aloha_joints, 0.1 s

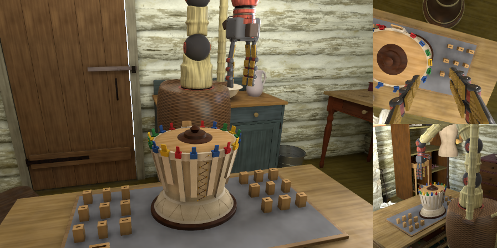R joints 14 1 25 100 0 54 -16, 514 -123 430, -1 0 -100, -3 100 0, 59. Torso joints 413. Base. Camera 1141 -642 551, -84 44 -32, 47 88 0
[0.252, 0.014, 0.439, 1.750, 0.003, 0.941, -0.283, 0.45, 0.413, 0.000, 0.000, 0.000]

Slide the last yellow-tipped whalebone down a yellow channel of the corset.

done
